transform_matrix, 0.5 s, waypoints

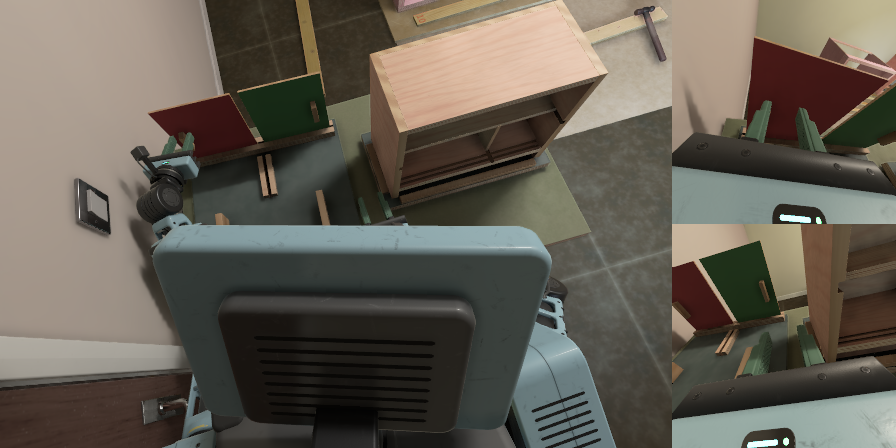R 490 -170 171, 98 -5 -17, -5 -100 0, 36. L 787 219 223, 91 -24 -33, -23 -97 8, 36. Base. Camera 162 -55 1024, 33 -2 -94, -32 -94 -9
right matrix: 0.174 -0.049 0.984 0.490 -0.007 -0.999 -0.049 -0.170 0.985 0.002 -0.174 0.171; gripper: 0.036
left matrix: 0.336 -0.227 0.914 0.787 0.000 -0.970 -0.241 0.219 0.942 0.082 -0.326 0.223; gripper: 0.036
base: 0.000 0.000 0.000

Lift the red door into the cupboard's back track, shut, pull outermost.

right matrix: 0.167 -0.051 0.985 0.581 -0.014 -0.999 -0.049 -0.107 0.986 -0.006 -0.168 0.178
left matrix: 0.218 -0.170 0.961 0.786 0.000 -0.985 -0.174 0.233 0.976 0.038 -0.215 0.193
